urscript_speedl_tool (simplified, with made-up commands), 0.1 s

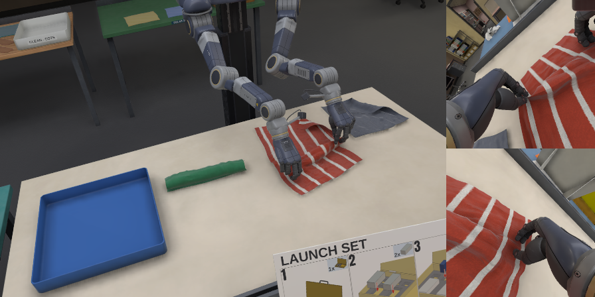R 157 901 1010, -1 100 1, 35 2 -94, 19, tips 15 29 124, 24 63 125, 6 64 125, -10 40 66, -21 39 60. L 344 858 1126, 3 100 -6, -35 7 93, 0, tips 15 -39 125, 25 -49 125, 6 -51 125, -10 -43 56, -22 -42 51. Base. Camera 916, -6 60 79, 100 10 0

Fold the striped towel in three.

right: speedl(in_tool([0.000, 0.000, 0.000, 0.00, 0.00, 0.00]), a=5)
right: rq_move(200)
right: set_thumb([0.000, 0.000, 0.000])
right: set_index([0.000, 0.000, 0.000])
right: set_middle([0.000, 0.000, 0.000])
right: set_ring([0.000, 0.000, 0.000])
right: set_little([0.000, 0.000, 0.000])
left: speedl(in_tool([0.000, 0.000, 0.000, 0.00, 0.00, 0.00]), a=5)
left: rq_move(255)
left: set_thumb([0.000, 0.000, 0.000])
left: set_index([0.000, 0.000, 0.000])
left: set_middle([0.000, 0.000, 0.000])
left: set_ring([0.000, 0.000, 0.000])
left: set_little([0.000, 0.000, 0.000])
set_base([0.000, 0.000, 0.00])
